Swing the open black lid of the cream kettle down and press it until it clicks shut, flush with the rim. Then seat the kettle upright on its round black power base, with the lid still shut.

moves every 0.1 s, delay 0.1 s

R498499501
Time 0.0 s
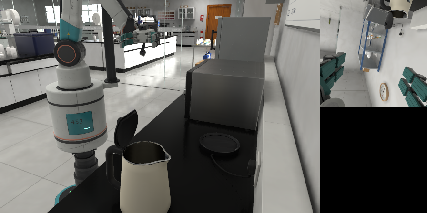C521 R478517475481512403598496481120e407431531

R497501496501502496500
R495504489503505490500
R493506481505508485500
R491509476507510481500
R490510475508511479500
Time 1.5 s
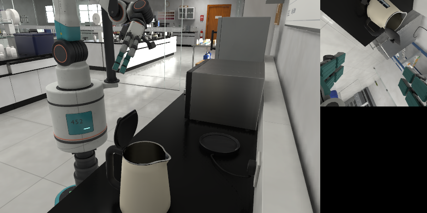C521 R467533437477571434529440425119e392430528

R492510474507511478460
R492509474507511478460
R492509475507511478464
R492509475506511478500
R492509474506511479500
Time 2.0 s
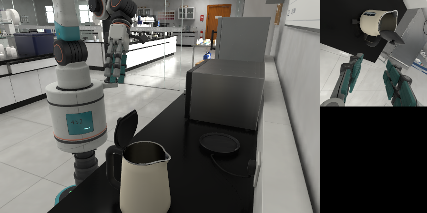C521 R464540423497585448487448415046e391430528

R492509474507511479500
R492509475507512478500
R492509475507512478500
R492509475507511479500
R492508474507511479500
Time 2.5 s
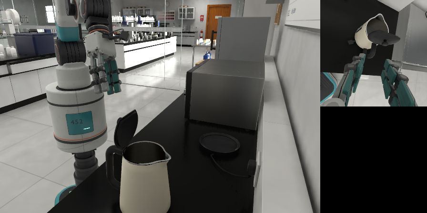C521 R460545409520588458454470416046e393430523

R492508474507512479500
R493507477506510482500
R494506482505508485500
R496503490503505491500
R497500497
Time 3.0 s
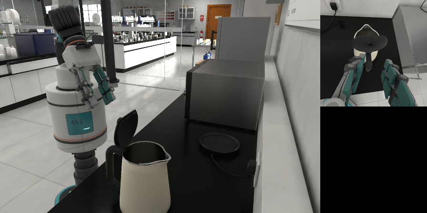C521 R457550397542582462434499425046e396432511

hold
hold
hold
hold
R499498501500500499500
hold
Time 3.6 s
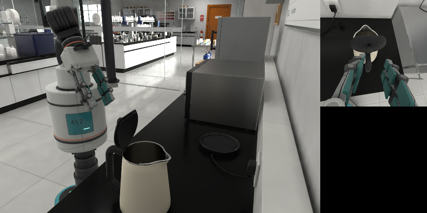C521 R457550396543582462434500425046e396432510

hold
R500500501
R509507497
R518515492500501500500
R525519489
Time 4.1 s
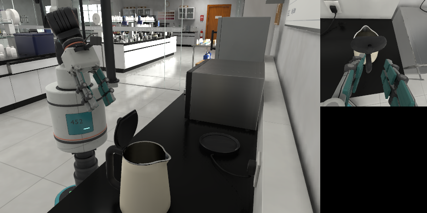C521 R459551396543582462434500425046e397432508

R527518489
R527511489
R528505488
R530505487
R533509485
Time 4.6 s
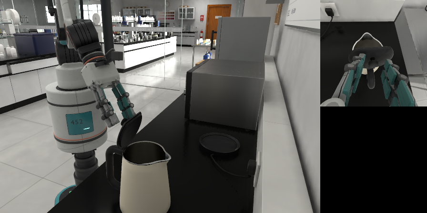C521 R476560388543582462433500426046e408438493

R534513483499500500500
R532515483
R526515486500500500500
R518514488
R510513493
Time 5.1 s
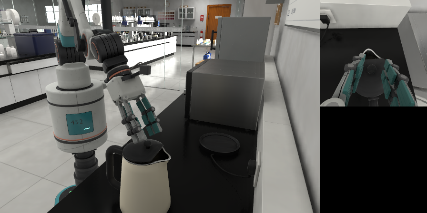C521 R492568380542582462433500426046e417445483

R503514498
R499515501
R499514501
R499511501
R499511501
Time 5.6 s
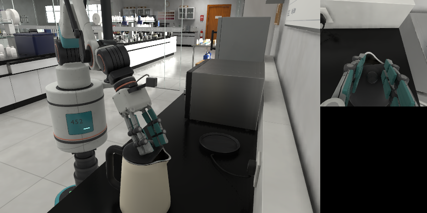C521 R495574378543581460433499426046e422450477

hold
hold
R499497501502503500506
R498484502501506500500
R494471507500511500500
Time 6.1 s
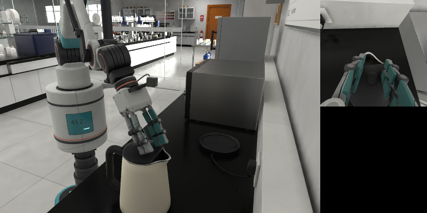C521 R496573377541582460431499428050e421450478

R488466515500516500500
R484478521499520500500
R482494523498521501500
R481503523499521501500
R480504524499522500500
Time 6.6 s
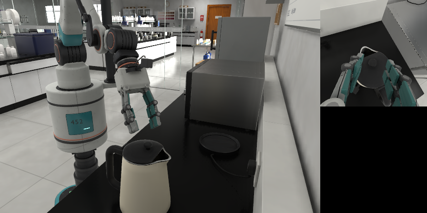C521 R489563387525581448411498454053e417441491

R479504526499522501500
R480504526499521501500
R480505525499521501500
R480506525499522501500
R481508524499522501500
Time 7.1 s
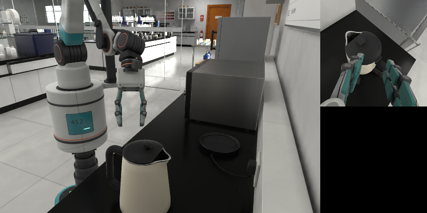C521 R478567400501580440400496494053e419439498

R482512521499522501500
R483522515500521501500
R486531508500520501500
R490532503500517501500
R493526501500513500500
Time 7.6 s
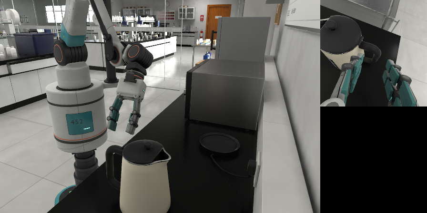C521 R470578408477579443405496532053e428444495

R495514500500507500500
hold
hold
R499499501
R499501499
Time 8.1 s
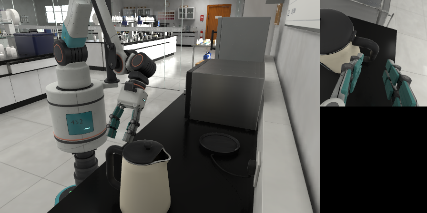C521 R468584408472579445409496541053e434449490

R496509493
R492519486
R489527481501500500500
R488531478
R488529478
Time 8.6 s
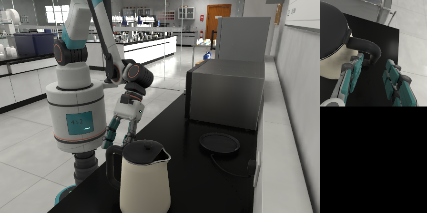C521 R465594401472579446409495541053e437454482

R489524480
R490516483
R491510485
R494504491
hold
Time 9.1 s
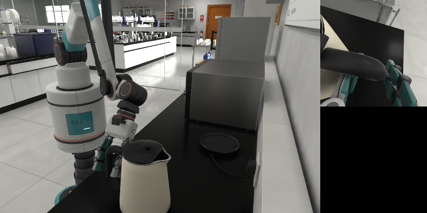C521 R460605391472579446409495540053e439465470

hold
R499498501500500499460
R499498501500500499460
R499498500500500500460
R499499500500500500460
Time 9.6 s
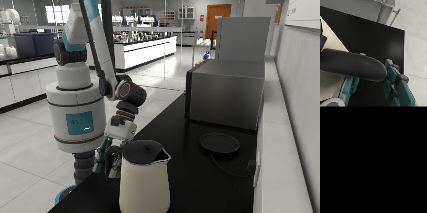C521 R460605391472579446409495540036e439465470

R499499500500500500475
hold
hold
hold
hold
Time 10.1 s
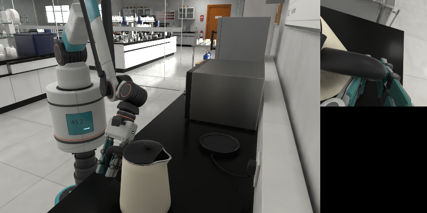C521 R460605391471579445409494540022e440465470

hold
R499485501
R499471501
R501461502499500496500
R504455506497499494500
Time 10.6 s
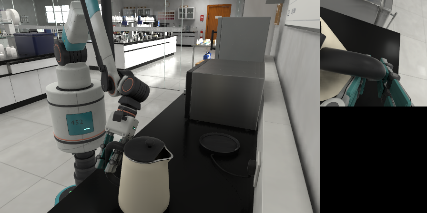C521 R460598390468579448409490540022e438462473

R513461514497496495500
R525472521498492496500
R535485526498489496500
R539493529498488495500
R539496531499488495500
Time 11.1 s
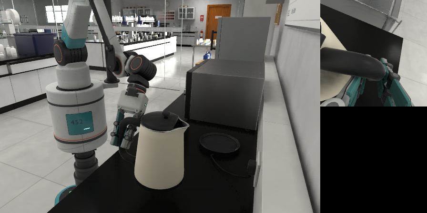C521 R473585400476579443404491528022e434451486

R539496532499488495500
R540496532499487495500
R540496532500487495500
R540496531500488495500
R539496531500488495500
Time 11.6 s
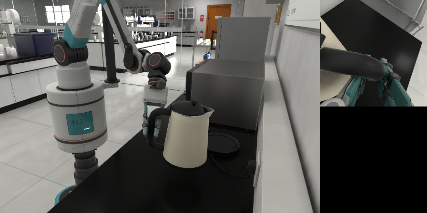C521 R498585419492579439400491501022e441450496

R540496532500488494500
R540496532501487494500
R540496532501487495500
R539496531501488495500
R540498531501488494500
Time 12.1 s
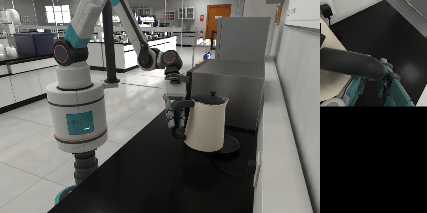C521 R518585435505579439403490479022e446451503

R538500530502488495500
R536503528502489495500
R533506525502491495500
R528507522502492495500
R522506517502493495500
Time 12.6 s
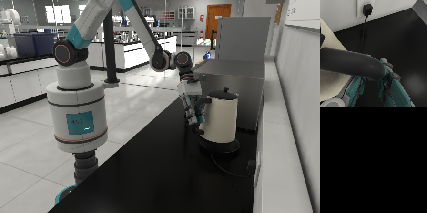C521 R539589449518579441409490460022e454456509

R511501510
R502497504503499495500
hold
hold
R498495501503501494500
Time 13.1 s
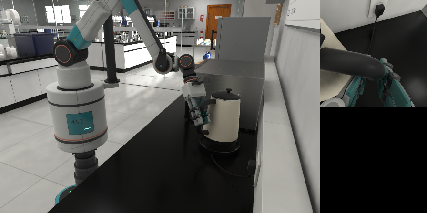C521 R544591453521579442411491455022e458458510

R498497501504500493500
R497505501
R497513501502500494500
R499513501
R499508502
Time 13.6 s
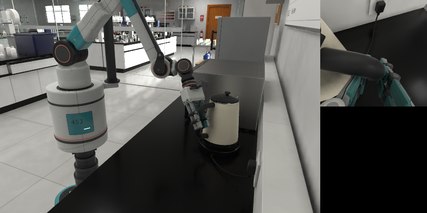C521 R543597452524578442411495456022e460461509

R497505502
R497504502503500496500
R498501501
hold
hold
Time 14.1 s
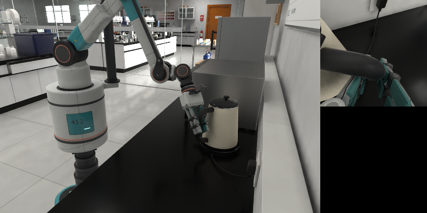C521 R543601452525578443411496455022e463464508

R499500501500500501530
hold
hold
hold
hold
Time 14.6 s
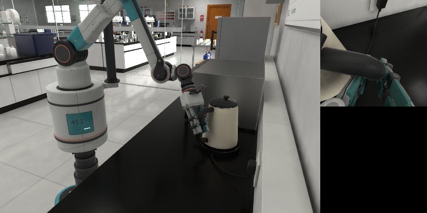C521 R543601452524578442411494455023e463464508

hold
hold
hold
R498497502
R495493508
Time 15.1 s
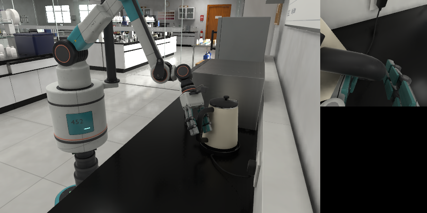C521 R543602453524579443411495455053e463465507

R492487516501500499500
R489478523
R488470525
R488465526
R488463526
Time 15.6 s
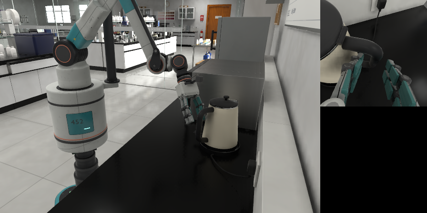C521 R538591463525579444411496455053e456456513

R488463527
R488464526500500499527
R490470521
R492478515
R496489507
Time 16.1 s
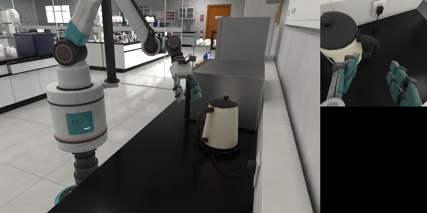C521 R532573476525579444411497455080e440443522

R499496502
hold
hold
hold
hold
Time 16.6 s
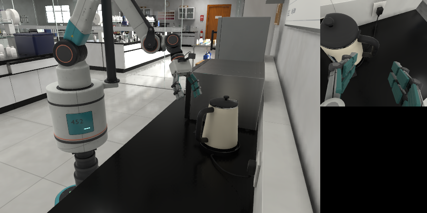C521 R532572477525579444411497455080e437442523

hold
hold
hold
hold
hold
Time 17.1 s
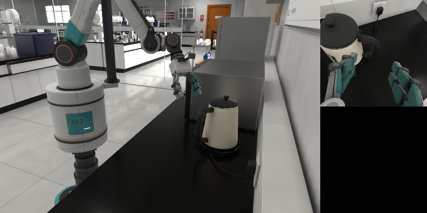C521 R532572477525579444411497455080e437442523

done
